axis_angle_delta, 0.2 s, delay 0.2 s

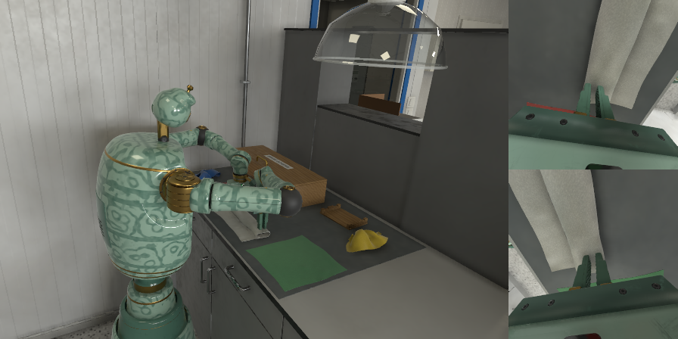R 429 -111 939, 0 -1 -100, 100 1 0, 10. L 432 101 938, 0 0 -100, -100 -2 0, 10. Base. Camera -233 -1199 1644, 46 82 -34, 88 -47 5

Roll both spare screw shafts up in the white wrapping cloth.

right position: -1.4 0.0 -0.1; rotation: -0.15 0.98 0.16 0.3; gripper: 1.0
left position: -1.3 0.0 -0.1; rotation: 0.05 1.00 0.06 0.3; gripper: 1.0
base: 0.0 0.0 0.0
